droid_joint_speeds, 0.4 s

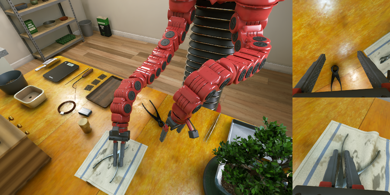R joints 1 24 0 7 23 -19 149, 889 -95 17, 68 30 -67, 41 -91 0, 15. L joints 31 32 -24 4 15 -35 -96, 693 51 80, 3 -19 -98, 88 -46 11, 80. Torso joints 509. Camera 1035 184 679, -57 -41 -71, -52 85 -7

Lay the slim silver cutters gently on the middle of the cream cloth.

[0.00, -0.12, 0.07, 0.32, 0.00, -0.30, 0.30, 0.81, 0.00, 0.00, 0.00, 0.00, 0.00, 0.00, 0.00, 0.00, 0.000]
